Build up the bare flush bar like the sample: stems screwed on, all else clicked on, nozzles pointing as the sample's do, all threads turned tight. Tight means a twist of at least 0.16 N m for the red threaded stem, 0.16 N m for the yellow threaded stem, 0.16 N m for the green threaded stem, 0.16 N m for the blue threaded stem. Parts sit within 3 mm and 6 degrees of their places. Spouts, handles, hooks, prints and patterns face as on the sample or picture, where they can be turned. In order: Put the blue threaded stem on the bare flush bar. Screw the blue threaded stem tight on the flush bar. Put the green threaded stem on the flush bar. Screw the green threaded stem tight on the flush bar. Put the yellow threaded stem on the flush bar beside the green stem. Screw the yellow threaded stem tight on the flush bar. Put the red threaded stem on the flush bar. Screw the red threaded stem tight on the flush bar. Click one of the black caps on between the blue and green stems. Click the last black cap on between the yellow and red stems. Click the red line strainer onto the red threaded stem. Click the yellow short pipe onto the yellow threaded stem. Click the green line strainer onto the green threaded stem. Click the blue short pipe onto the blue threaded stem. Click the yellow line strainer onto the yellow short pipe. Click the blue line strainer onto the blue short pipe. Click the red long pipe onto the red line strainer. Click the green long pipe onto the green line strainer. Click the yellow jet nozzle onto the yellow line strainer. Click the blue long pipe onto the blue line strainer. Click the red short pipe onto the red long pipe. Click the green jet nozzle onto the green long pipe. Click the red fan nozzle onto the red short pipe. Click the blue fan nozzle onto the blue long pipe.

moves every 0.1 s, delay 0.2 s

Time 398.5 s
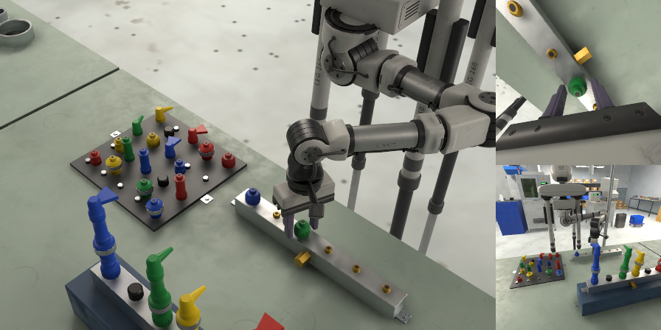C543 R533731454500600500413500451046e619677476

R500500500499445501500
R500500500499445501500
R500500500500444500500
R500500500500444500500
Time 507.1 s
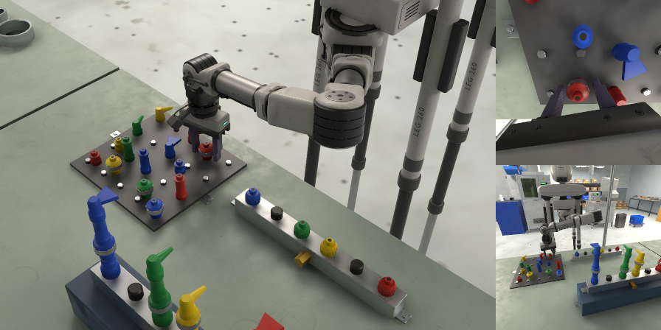C543 R481740522500600500416500553051e545666461

R500499500500500500460
R500500500500500500460
R500500500500500500460
R500500500500500500460
R500500500500500500490
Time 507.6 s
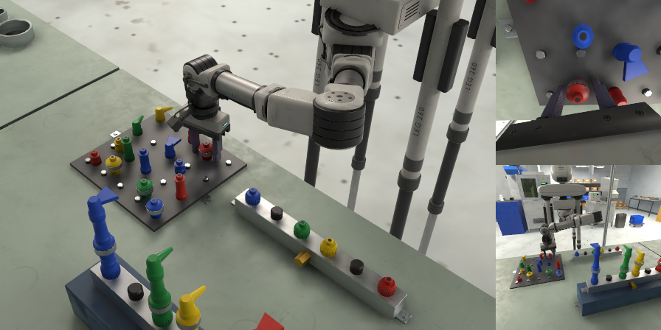C543 R481740522500600500416500553044e545666461

R500500500500500500490
R500498500500500500490
R500491500
R502483498
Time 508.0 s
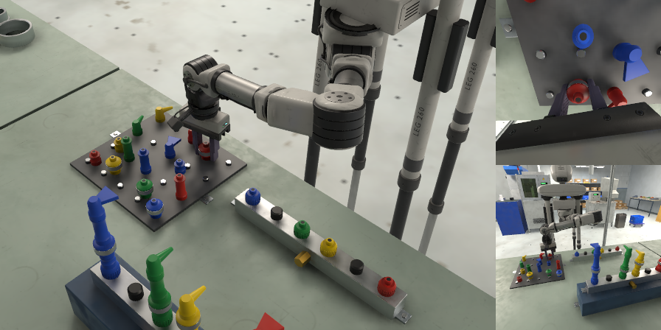C543 R481741522500600500415500553034e545666461

R509479489500499500500
R518479478500498500500
R526482469501498499500
R531484464501497499500
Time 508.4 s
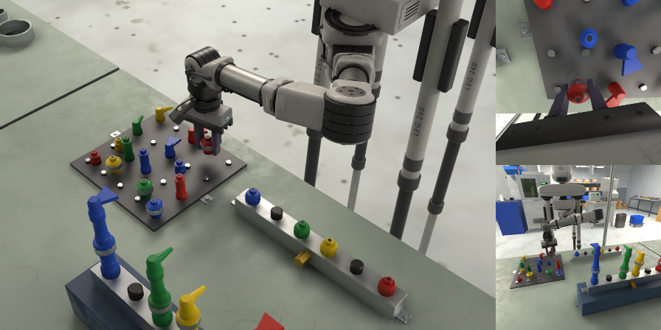C543 R484733518500600500415500553034e549663461

R534486462500497500500
R534488461499497500500
R534489460500497499500
R534489460500497499500
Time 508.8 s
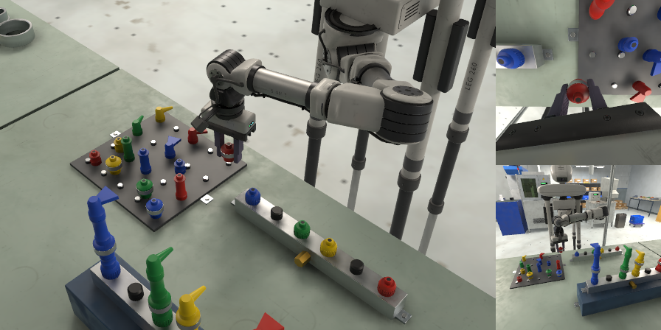C543 R495727505499600500413499550034e574663460

R534490460
R534490460500497499500
R534490460500497500500
R534490460500497500500
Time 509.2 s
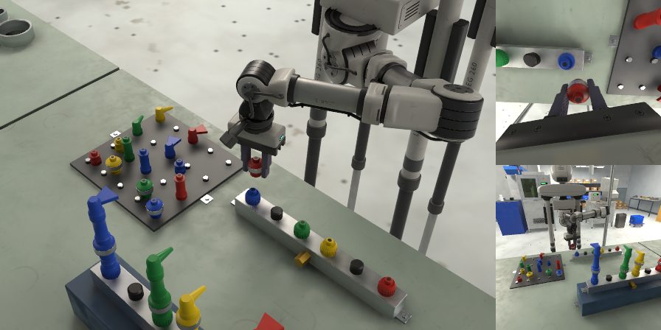C543 R512722486500600500411500546034e597666465

R534491460499497499500
R534490460499497499500
R534490460500497500500
R534490460500497500500
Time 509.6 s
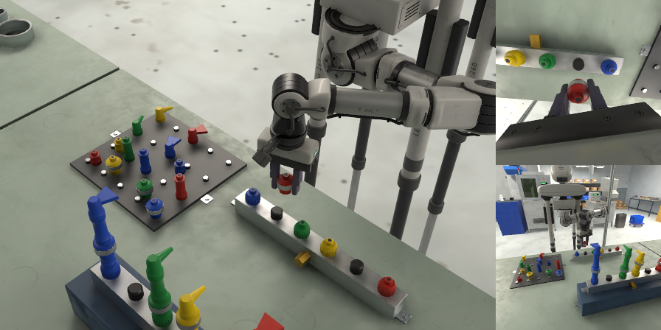C543 R527718469500600500409500542034e614669474

R534491460500497499500
R534491461500497499500e514489516
R534491461499497499500e512481517
R534490460499497500500e509487513
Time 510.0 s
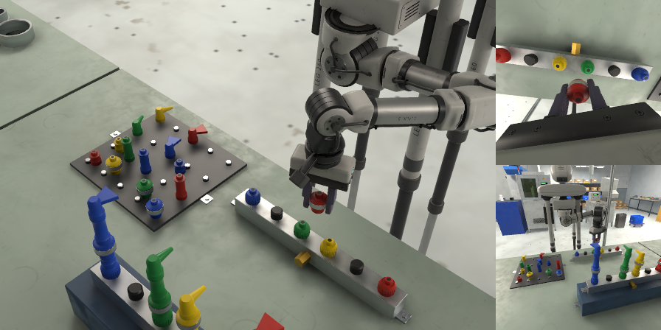C543 R540714453500600501408499538034e624671481

R534490459499497500500
R534492460500497500500
R533493461500497499500
R532495463
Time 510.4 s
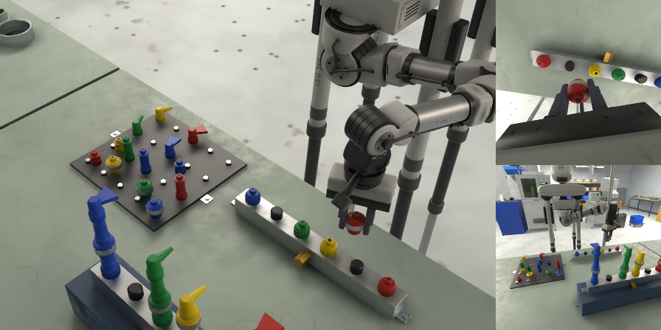C543 R557709434500600500406500534034e628667486

R525498471499498500500
R517502480
R508502490
R502501497
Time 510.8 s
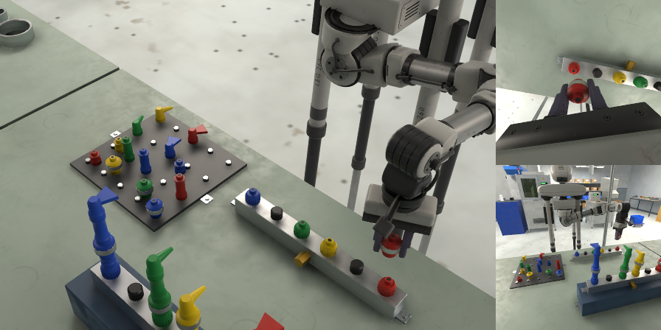C543 R569708420499600500405499531034e628667486

hold
hold
R499508501
R498517501
R499526501
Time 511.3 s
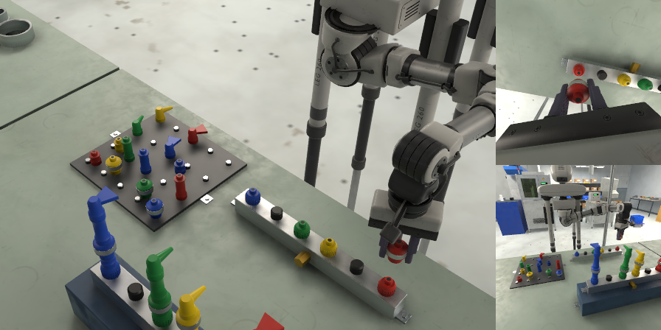C543 R570708418500600500405500531034e628668485

R499530501
R500526501
R500518500
R500513500
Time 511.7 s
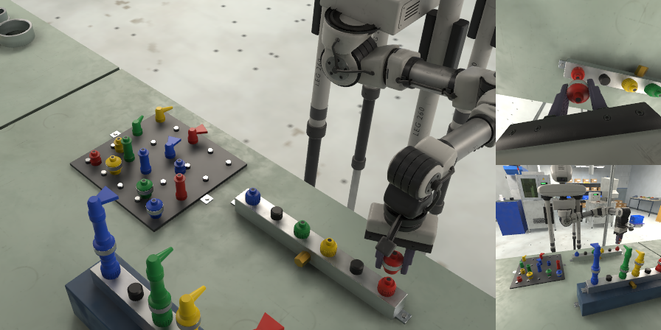C543 R570717419500600500405500531034e629673485

R500510500
R500510500
R500512501
R499514501
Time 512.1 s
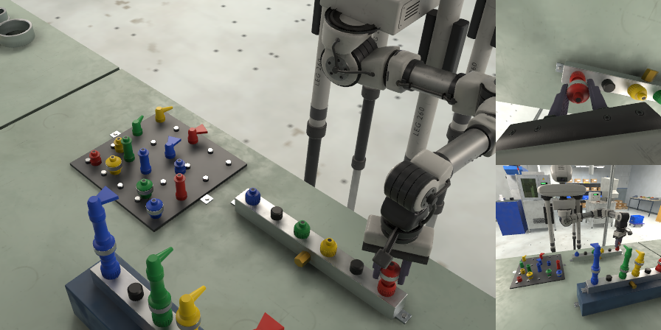C543 R570725419500600499405500530034e630676485

R499518502
R499519502
hold
hold
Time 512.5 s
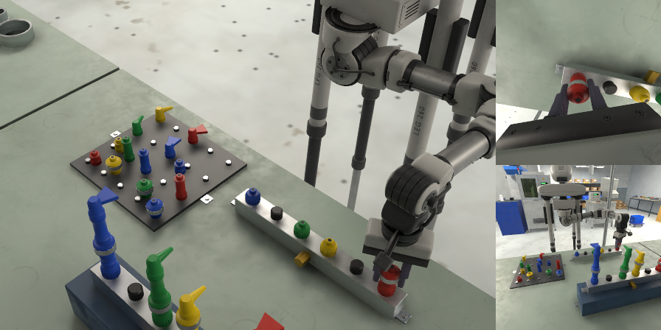C543 R570726418499600499405499530034e630677485

R500513502
R500507502
R500502502
R500498502
R500497502501500499500
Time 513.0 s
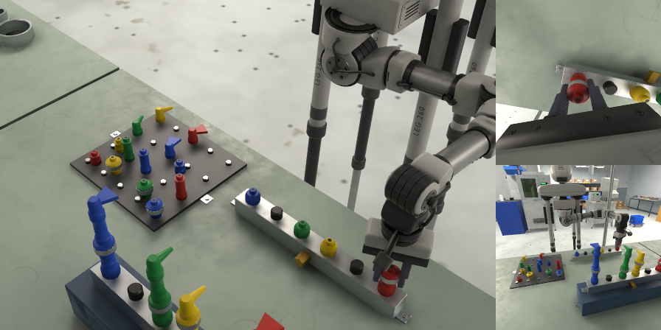C543 R570726418499600499405499530034e630677486

hold
hold
R500497502501500499517
hold
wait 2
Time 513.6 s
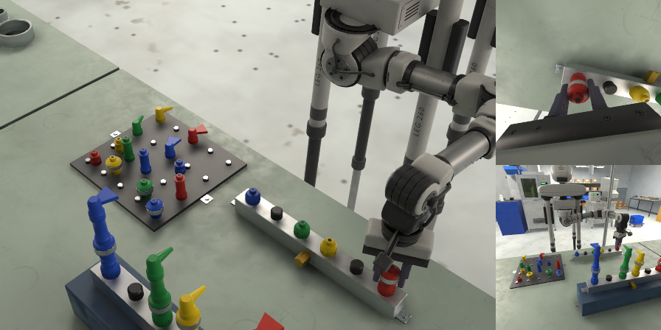C543 R570726418499600499405499530034e630677486

hold
hold
R500495499
R500485500
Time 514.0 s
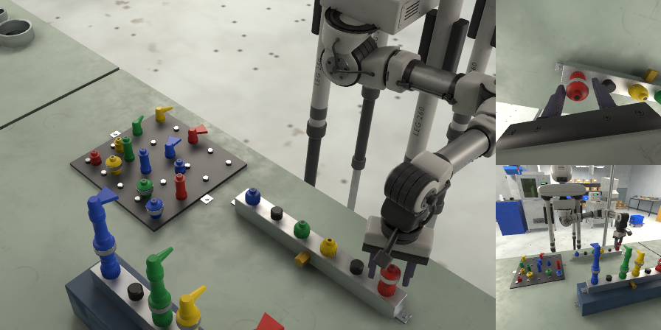C543 R570725419500600500405500531051e630676486

R499474501500499500500
R498467501500498500500
R491467507500497500500
R479472516500495500500
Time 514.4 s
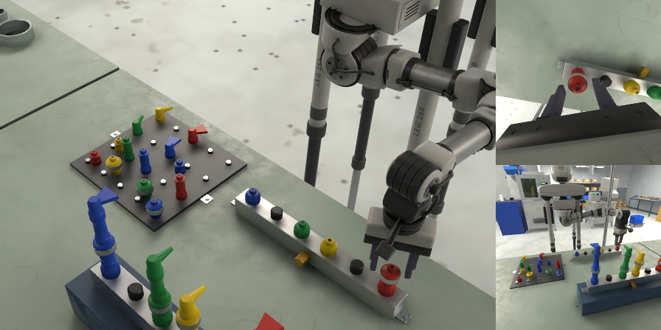C543 R570717419500600500404500530051e629673485

R468481524500492500490
R461488530500491500500
R459494533500491500500
R457497533500491500500
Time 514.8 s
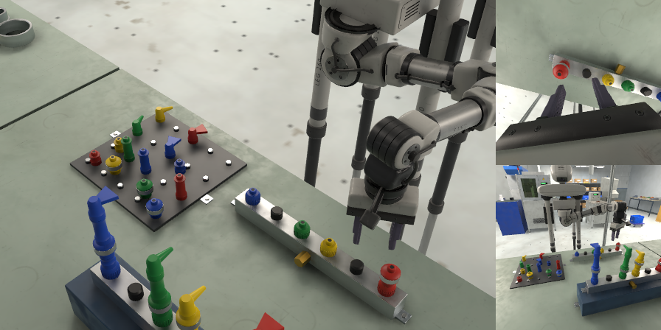C543 R560707427500600500402500521051e627666485

R457500533500491500500e485486492
R457501534500491500500
R457502534500491501500
R457503534500491501500
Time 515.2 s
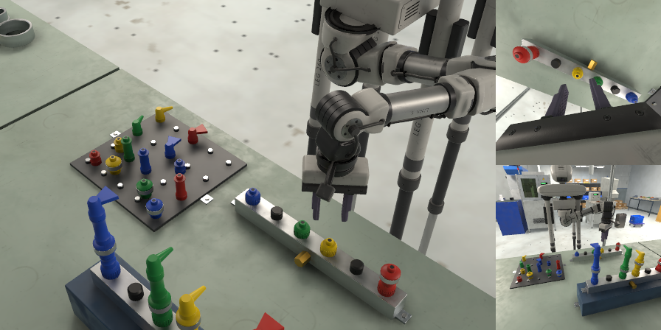C543 R541706441501600499400501507041e621661482

R457503533500491501500
R457503533501491501500e470495483
R457503533501491500500e467503479
R456503533500491500500e463499481
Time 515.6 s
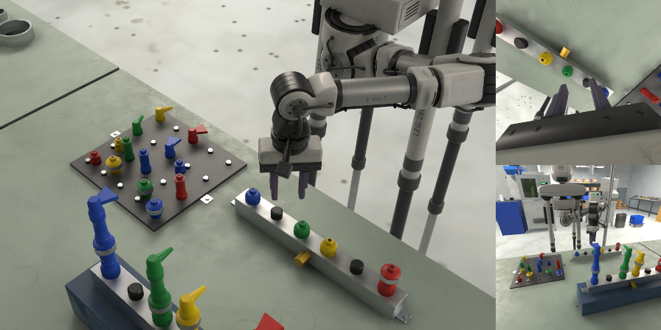C543 R522707456500600499400500494041e611656477

R456504534500491501500e460500482
R457503534500490501500e458505482
R458503534500490501500e455500486
R457503533500491500500e452502487
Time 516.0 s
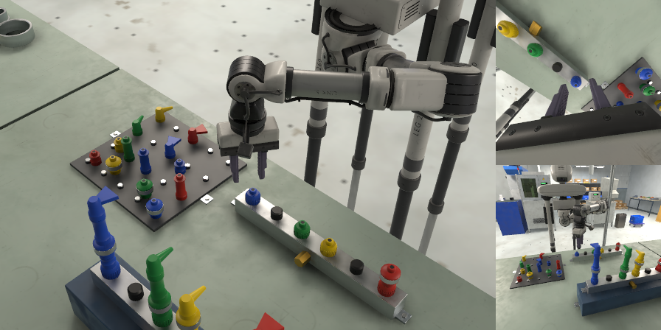C543 R504708470500600500402500480041e595655468

R457503533500491500500e448507488
R456503533500491501500e448503493
R457503534500491501500e449497499
R457503534499491501500e446505500
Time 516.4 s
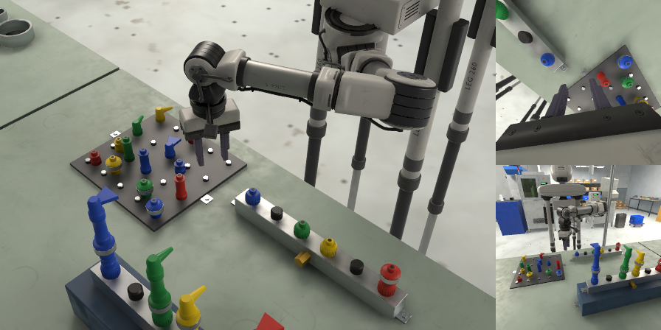C543 R485710484501600500406501467041e574657462

R457503534500491501500e446507503
R457504533500491501500e448502508
R457503533500491500500
R457504534500491500500
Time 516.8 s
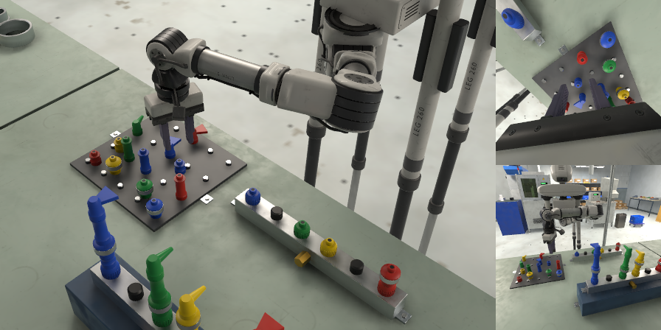C543 R469711497500600500410500456041e551658462

R457506534500491501500
R458508533500491501500
R459511532500491501500
R460515531500491501500
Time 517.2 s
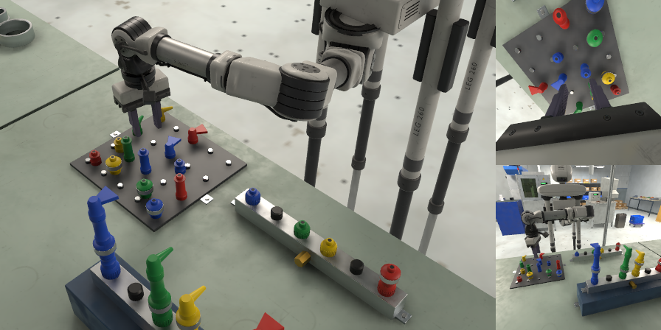C543 R448713514501600500418501443041e529657469

R465521527499492501500
R472528521500492501500
R482530514500494501500
R492528506500497501500
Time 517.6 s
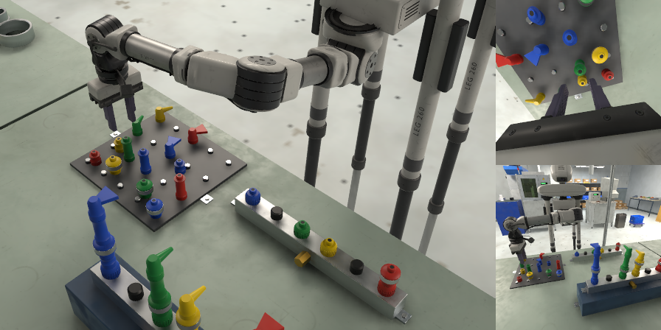C543 R432721526501600500426500432041e510660480

R498519501
hold
hold
R500500500
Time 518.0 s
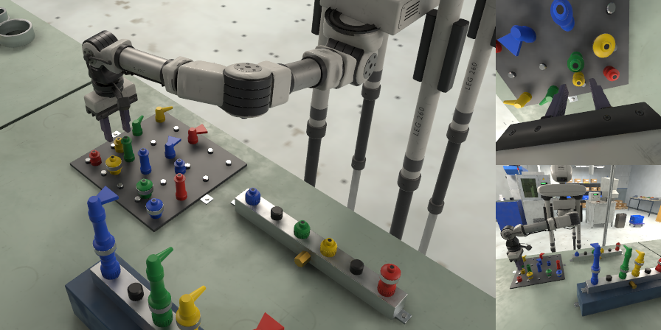C543 R428730529500600500429500429041e505665482

hold
R500504500
R500510499
R500516500
R500519500
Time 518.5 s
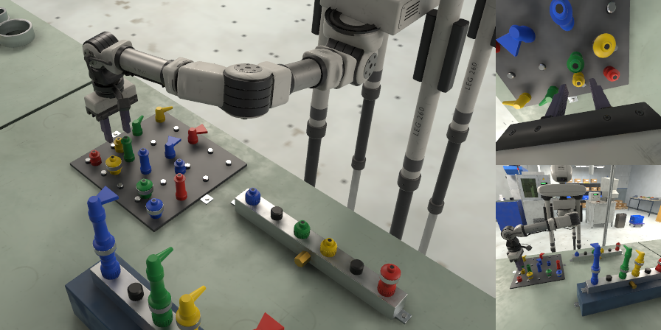C543 R428731529500600500429500429041e505666482

R500517500
R500512500
R500507500
hold
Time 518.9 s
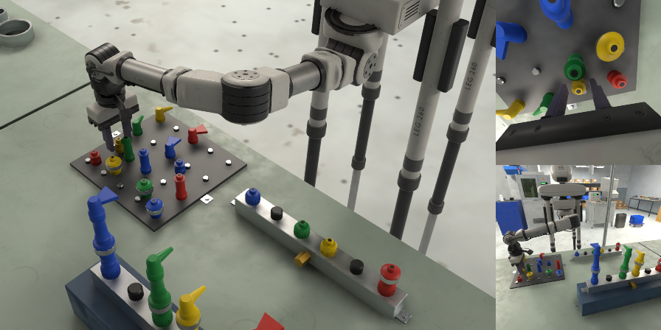C543 R428738529500600500429500429041e504669482

hold
R500500500500500500460
hold
hold
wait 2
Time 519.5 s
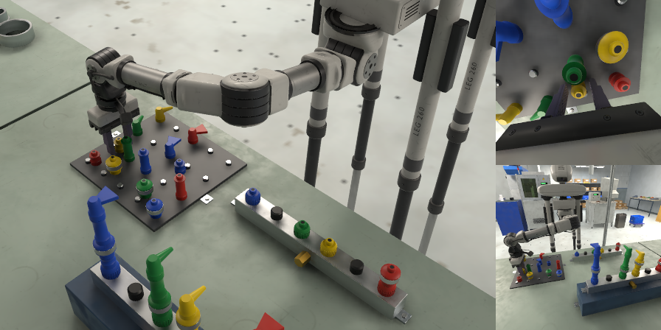C543 R428740528500600500429500429041e504670481

hold
R500498500
R500490500
R500479500
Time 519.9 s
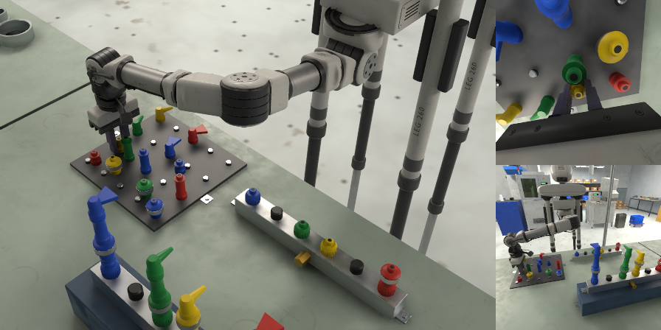C543 R428740528500600500429500429024e504670481

R500464500
R501454499500501500500
R506455496500506500500
R512461491500510499500
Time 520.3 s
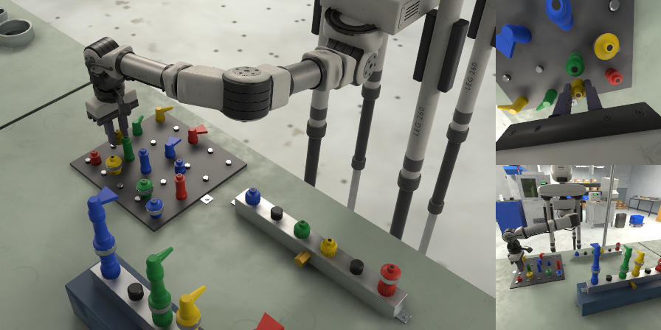C543 R428731529500600500429500429024e505666482

R520468484500512499500
R528473478500512499500
R536480473500513499500
R541485470500515500500
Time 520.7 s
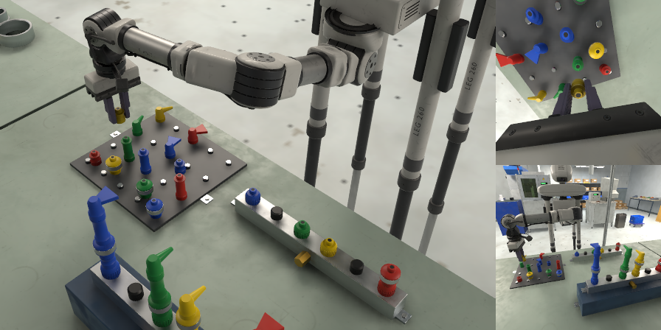C543 R432716526500600500422500437024e511658480

R543490468500515499500
R544494468501515499500
R544497468501515499500
R544499467500515499500
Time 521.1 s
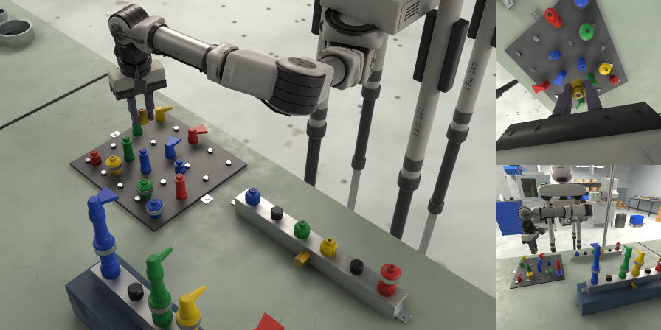C543 R450707512499600500410499457024e529655470

R544500467500515499500
R543500467500515499500
R543499467500514499500
R543499467500514499500
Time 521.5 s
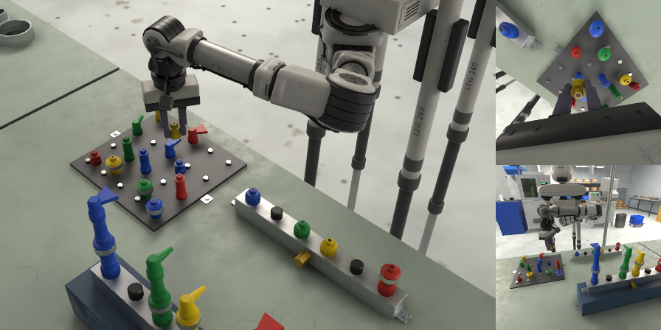C543 R469706498499600500402499478024e551659462

R544500467500515499500
R544500467500515499500e553502505
R544500468500515499500e553500509
R544499468500515499500e551498513
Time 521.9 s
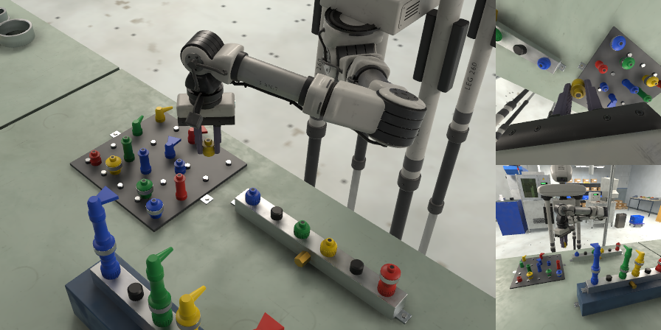C543 R488706484500600500400500500024e573665459

R544500467501515500500e549499516
R543500467500515500500e545501517
R544500468500515499500e542498520
R544500467500515499500e539498521
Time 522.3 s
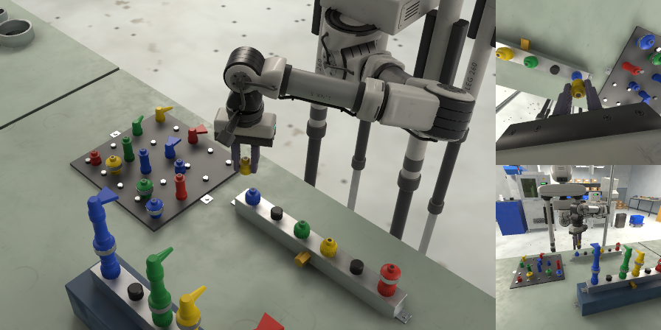C543 R507706470500600500402500522024e595664465

R544500467500515499500e537493524
R543501467500515500500e533499522
R542502468500515500500
R540504470500514499500
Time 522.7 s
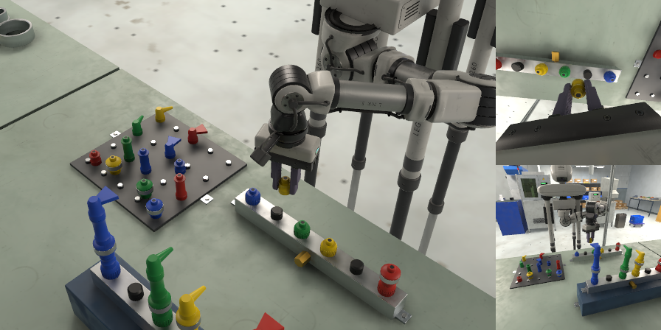C543 R526706456500600500410500543024e613664474

R532505476500511499500
R522506484500508500500
R510504492
R503502498
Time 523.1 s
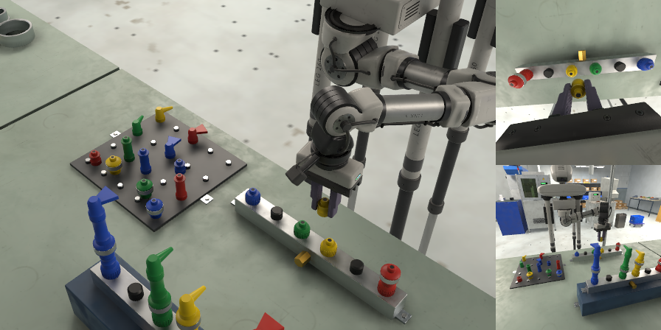C543 R543707444500600500420500560024e622669480

hold
hold
R499508501
R498518501
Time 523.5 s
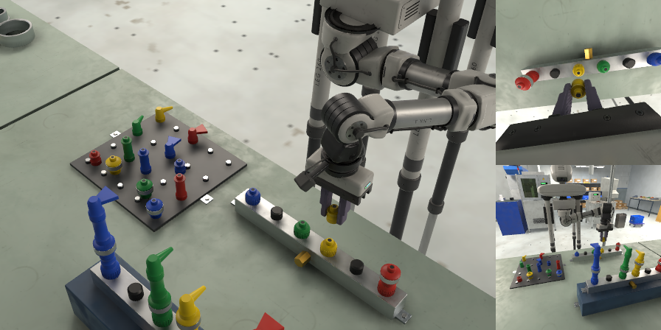C543 R546708442500600500422500563024e624670481

R499526501
R500530501500501500500
R500525501
R500518500
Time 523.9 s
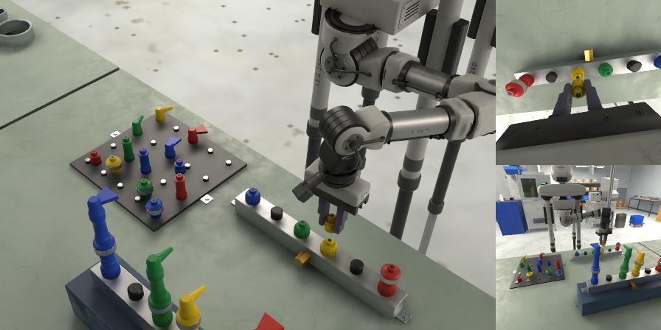C543 R545717442500600500422500563024e624674481

R500513500
R500510500
R500510500
R500513501
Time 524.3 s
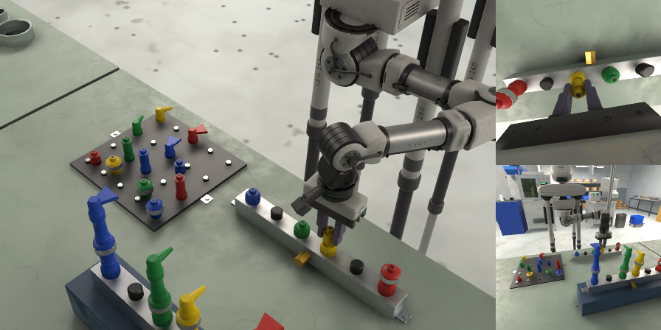C543 R545724442500600500423500563024e625678481

R499514501
R499517502
R499518502
hold
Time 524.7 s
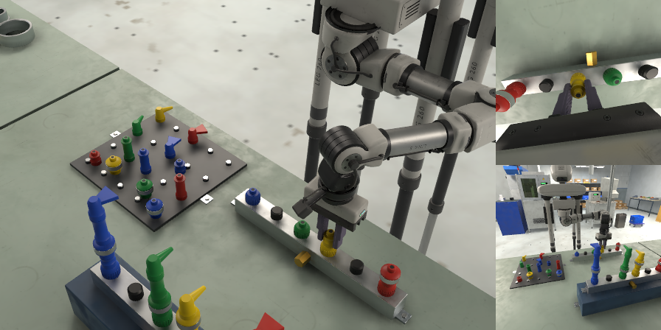C543 R545726442499600499422500563024e626680481

hold
R500512502
R500507502
R500502502
R500498502
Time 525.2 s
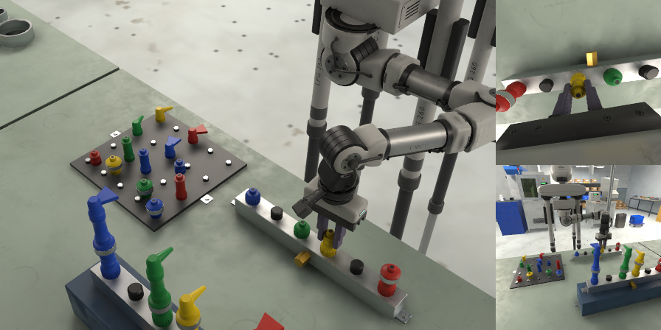C543 R545726442499600499422500563024e626679481

R500497502
hold
hold
R500497502501500499517
hold
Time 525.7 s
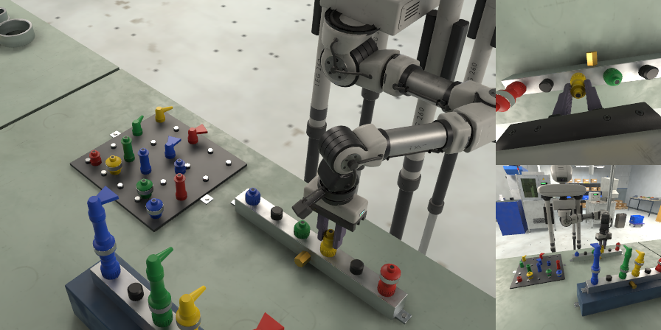C543 R545726442499600499422500563024e626679481

hold
hold
hold
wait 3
R500495499
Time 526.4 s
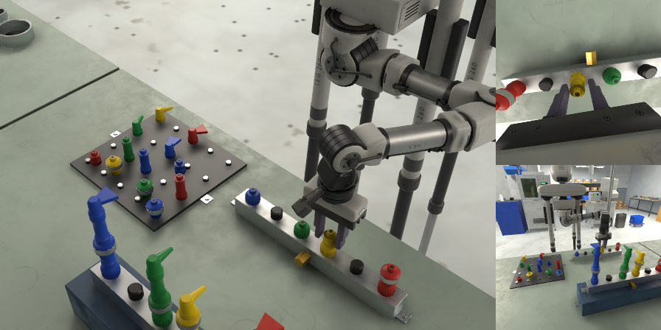C543 R545725442500600499422500563041e626679481

R500485500
R499476501
R497471501500501500500
R488475505500502500500
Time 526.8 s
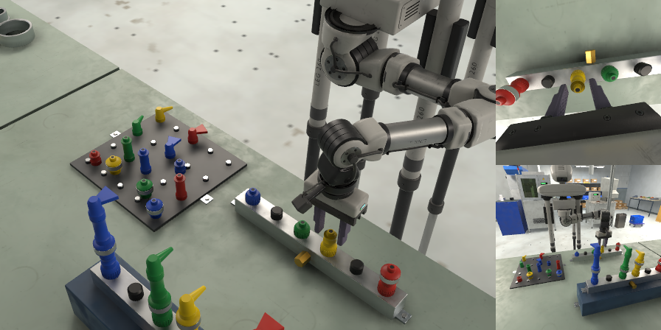C543 R545721442500600500422500563041e625677481

R474484513500503500500
R461493520500504500510
R454499523500505500500
R451502524500505500500
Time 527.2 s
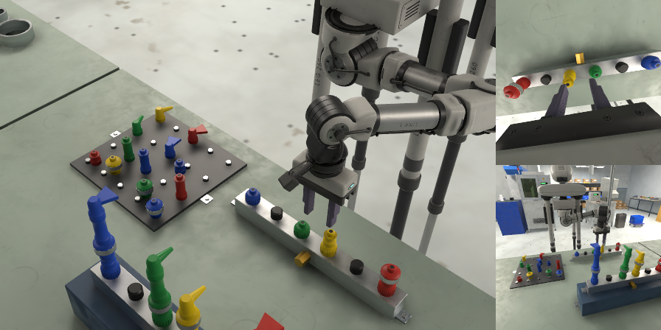C543 R538712446500600500425500566041e621671478

R450504524500505500500
R450505525500505500500e461491481
R451505525500505501500
R451505525500505501500
